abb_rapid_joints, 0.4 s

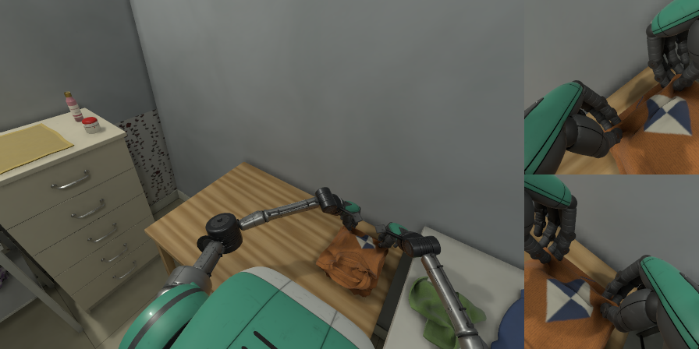R joints 98 28 -73 72 66 -56 33, 732 -57 93, 7 22 -97, 96 24 12, 2, tips 16 39 123, 21 55 125, 3 56 125, -13 51 122, -27 52 109. L joints 94 27 -67 73 61 -59 34, 731 57 95, 8 -22 -97, -97 22 -13, 1, tips 16 -40 123, 21 -56 125, 4 -56 125, -13 -51 121, -28 -52 109. Torso joints 128. Base. Camera 48 -37 812, 62 47 -63, 62 -79 3
T_ROB_R: MoveAbsJ [98.0,27.9,-73.0,71.7,66.0,-56.1,33.5], vmax, fine, tool0;
T_ROB_R: g_MoveTo 1.5;
T_ROB_R: Set_thumb [16.3,39.0,123.2];
T_ROB_R: Set_index [21.4,55.3,125.2];
T_ROB_R: Set_middle [3.5,55.7,125.2];
T_ROB_R: Set_ring [-12.6,50.6,121.8];
T_ROB_R: Set_little [-27.2,52.4,109.4];
T_ROB_L: MoveAbsJ [94.3,27.4,-67.2,73.2,60.8,-59.0,34.3], vmax, fine, tool0;
T_ROB_L: g_MoveTo 1.5;
T_ROB_L: Set_thumb [15.8,-39.7,123.0];
T_ROB_L: Set_index [20.9,-56.0,125.3];
T_ROB_L: Set_middle [4.0,-56.3,124.8];
T_ROB_L: Set_ring [-12.9,-51.0,121.5];
T_ROB_L: Set_little [-27.7,-52.5,109.4];
Set_torso [128.2];
Set_base [0.0,0.0,0.0];

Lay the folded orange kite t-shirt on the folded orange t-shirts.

T_ROB_R: MoveAbsJ [97.4,27.8,-73.2,71.3,62.8,-52.9,34.4], vmax, fine, tool0;
T_ROB_R: g_MoveTo 0.0;
T_ROB_R: Set_thumb [16.5,49.7,119.4];
T_ROB_R: Set_index [20.2,48.3,122.8];
T_ROB_R: Set_middle [4.1,52.7,123.9];
T_ROB_R: Set_ring [-12.5,50.9,121.7];
T_ROB_R: Set_little [-27.2,52.9,109.4];
T_ROB_L: MoveAbsJ [93.5,27.4,-67.3,73.0,57.7,-55.2,34.9], vmax, fine, tool0;
T_ROB_L: g_MoveTo 0.0;
T_ROB_L: Set_thumb [16.7,-49.2,119.5];
T_ROB_L: Set_index [20.3,-48.8,122.8];
T_ROB_L: Set_middle [4.2,-53.3,123.4];
T_ROB_L: Set_ring [-13.0,-50.9,121.5];
T_ROB_L: Set_little [-27.6,-52.4,109.4];
Set_base [0.0,0.2,0.0];
